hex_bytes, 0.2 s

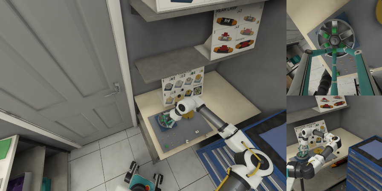R 183 841 326, -21 98 2, 77 18 -62, 12, tips 0 -12 199, 11 7 199, -9 6 199. Base. Camera 919, 0 82 57, 100 0 0

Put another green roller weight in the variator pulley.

8048108177BF8327FDFFF800800800800800800800800800800800800
